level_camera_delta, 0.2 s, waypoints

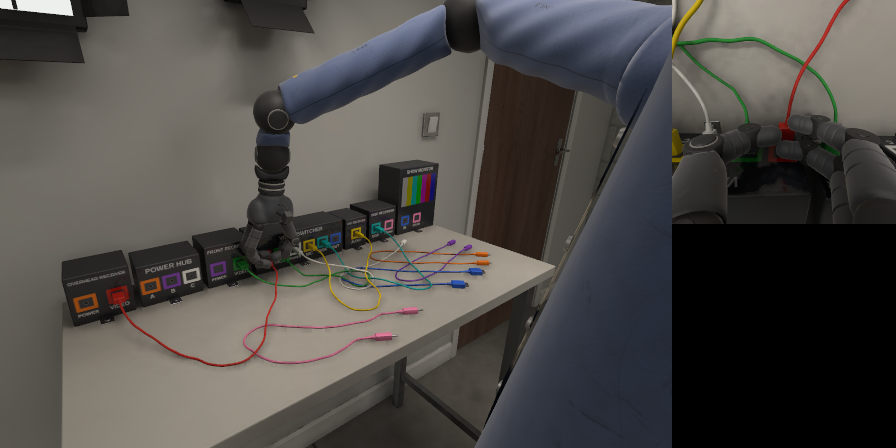R -163 379 811, -9 100 2, -82 -6 -57, 0, tips 0 -14 158, 15 13 164, -15 2 154. Base. Camera 423, 0 33 95, 100 0 0

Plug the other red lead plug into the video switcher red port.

R509497483500503500500t500514491i500479488m500500500 B500500500
